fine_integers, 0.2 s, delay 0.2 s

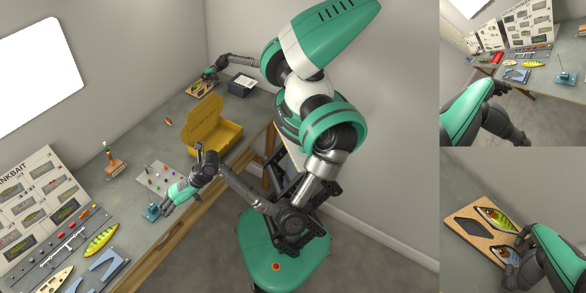R 211 -776 12, -1 1 -100, 73 -69 -1, 24, tips 17 19 107, 17 73 108, 6 44 66, -10 42 57, -21 40 53. L 498 195 281, 0 0 -100, -100 0 0, 96, tips 15 12 123, 21 -106 124, 4 -106 125, -13 -107 122, -28 -104 102. Base. Camera 487 845 1230, -13 -67 -73, -97 23 -4
21082,-77620,1240,-28777,-12365,73,2442,1688,1929,10675,1698,7342,10803,606,4400,6600,-985,4197,5734,-2144,3995,5266,49846,19461,28121,22215,-22212,-7,9600,1504,1199,12309,2111,-10566,12423,397,-10620,12530,-1256,-10691,12154,-2814,-10440,10220,0,0,0

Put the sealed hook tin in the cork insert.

21097,-77662,4861,-28779,-12368,76,2292,1675,2047,10676,1703,7293,10798,606,4342,7384,-982,3883,6295,-2081,3926,5728,49845,19482,28117,22215,-22213,-4,9600,1503,1198,12309,2112,-10566,12424,397,-10620,12530,-1257,-10691,12154,-2814,-10440,10220,2,-1,-3
